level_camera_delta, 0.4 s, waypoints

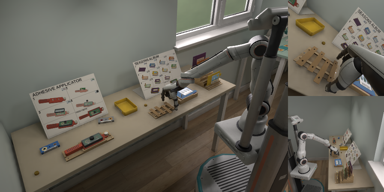R 145 885 1257, 0 100 2, -58 -2 82, 81, tips 21 -3 177, 21 136 178, 9 62 106, -14 57 94, -30 56 84. Base. Camera 924, -2 54 84, 100 4 0

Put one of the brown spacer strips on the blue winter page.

R501515501500499500499t500500500m500500500r500500500l500501500 B500500500
